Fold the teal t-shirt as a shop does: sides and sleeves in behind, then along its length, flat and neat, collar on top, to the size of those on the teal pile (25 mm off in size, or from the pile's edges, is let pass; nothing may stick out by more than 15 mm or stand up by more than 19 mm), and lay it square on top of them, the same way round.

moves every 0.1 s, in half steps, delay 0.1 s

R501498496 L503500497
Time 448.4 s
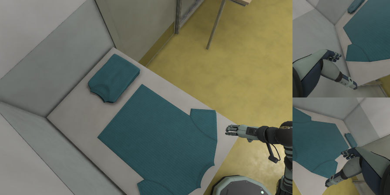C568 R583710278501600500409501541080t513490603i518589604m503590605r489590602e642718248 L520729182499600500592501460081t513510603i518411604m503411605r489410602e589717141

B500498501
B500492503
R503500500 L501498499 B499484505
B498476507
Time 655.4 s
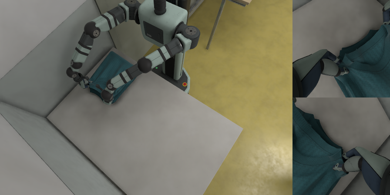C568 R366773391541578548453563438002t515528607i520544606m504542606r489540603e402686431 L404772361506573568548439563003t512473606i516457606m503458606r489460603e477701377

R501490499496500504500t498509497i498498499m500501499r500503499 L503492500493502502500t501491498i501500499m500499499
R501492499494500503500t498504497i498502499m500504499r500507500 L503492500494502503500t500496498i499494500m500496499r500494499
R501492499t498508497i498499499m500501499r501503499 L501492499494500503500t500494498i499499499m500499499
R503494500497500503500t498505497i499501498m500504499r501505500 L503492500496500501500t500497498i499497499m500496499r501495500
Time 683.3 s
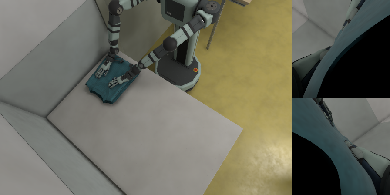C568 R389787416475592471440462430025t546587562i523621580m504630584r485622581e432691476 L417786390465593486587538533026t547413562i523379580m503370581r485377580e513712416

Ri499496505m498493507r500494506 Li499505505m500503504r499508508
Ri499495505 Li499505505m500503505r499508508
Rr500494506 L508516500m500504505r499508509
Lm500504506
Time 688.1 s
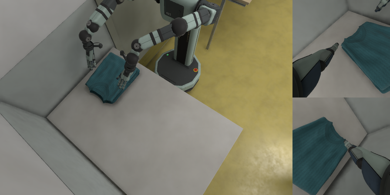C568 R391737418527591533443542430023t547587562i522621582m504626589r486620584e441669475 L443737380498593538560471574025t546413563i522379582m504371586r485378582e523672411

hold
L503500503i500499499
hold
L506500503
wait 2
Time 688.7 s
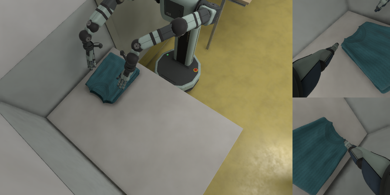C568 R391737418527591533443542430023t547587562i522621582m504626589r486620584e441669475 L443737381498593538560471574026t546413563i523378580m504371586r485378582e523672410

R506502506497500503500 L503502506497500500500
R509504511494500506500 L503506511496502501500
R509504514493502507500 L503506517494502503500
R509506517493502507500 L503506517492502503500
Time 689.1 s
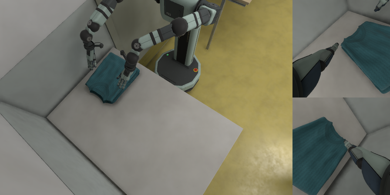C568 R391738419525592531442540429023t547587562i522621582m504626589r486620584e442666476 L443738382498593536561472574026t546413563i523378580m504371586r485378582e523672410

R510508518492502509500 L502510518490502504500
R512512520490502507500 L502514521489502503500e506504494
R513516524487504510500 L502516524487504504500
R515518525486504512500 L502520527486504506500
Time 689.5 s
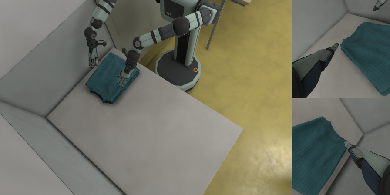C568 R393740422520595525439532427023t547587562i522621582m504626589r486620584e443659480 L442740385496596529562479575026t546413563i523378580m504371586r485378582e525670409

R515522528485504513500 L502524530483504506500
R515526531483504514500 L502528532480504506500
R515532531482504516500 L501532531479506507500
R513536529481506517500 L501536531479506507500
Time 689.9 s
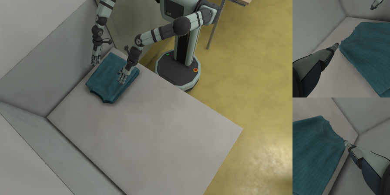C568 R395746428511599513434517427023t547587562i522621582m504626589r486620584e443653487 L442746391493598517566492575026t546413563i523378580m504371586r485378582e526669409

R513538527479506519500 L502540530479506507500
R512540528481506520500 L503542531478506509500
R509542525482506519500 L503542528478506509500
R509542522483506517500 L505544524480504509500
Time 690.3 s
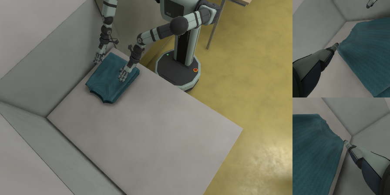C568 R397755434497600498430496428023t547587562i522621582m504626589r486620584e441653490 L441755397487599501569508572026t546413563i523378580m504371586r485378582e523671411

R506542520485506516500 L505542521483504509500
R506542517486508514500 L506542520485504507500
R506540514488508513500 L505540515486504509500
R504538513490506510500 L504538513487504507500
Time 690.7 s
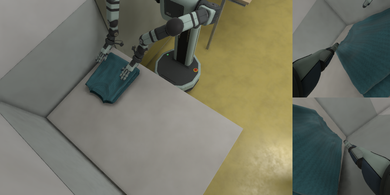C568 R398765438484598487428479433023t547587562i522621582m504626589r486620584e437659488 L441765402481597488570522568026t546413563i523378580m504371586r485378582e518676414

R503534511492504509500 L503534511490502507500
R503530508492504509500 L504530510492502506500e491538495
R503526508493504507500 L503524508493502504500e497538489
R503520506494504506500 L504520504493502504500e498530493
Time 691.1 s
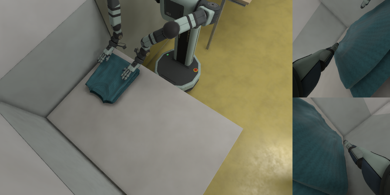C568 R398772440477595481428470438023t547587562i522621582m504626589r486620584e434667485 L442773404476595481571531564026t546413563i523378580m504371586r485378582e514683415

R503518506494504506500 L506518506494502503500e497528494
R501514504496502504500 L504516507497500503500e498528493
R501508501 L503508503499500501500
hold
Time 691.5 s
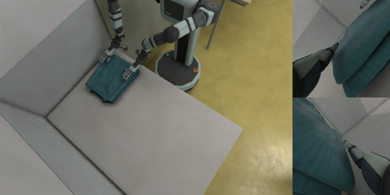C568 R397777441472593478428464441023t547587562i522621582m504626589r486620584e432672483 L442777405473594477570535562026t546413563i523378580m504371586r485378582e514689414

hold
hold
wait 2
L500498500
hold
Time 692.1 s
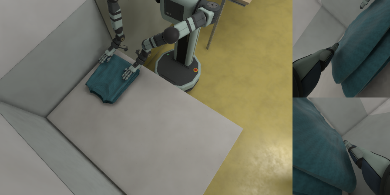C568 R397777441472593478428464441023t547587562i522621582m504626589r486620584e432673483 L442777405473594477570535562026t546413563i523378580m504371586r485378582e514690413

hold
hold
R504504501 L504504501
R503514503 L504514501
R503520503 L504520501
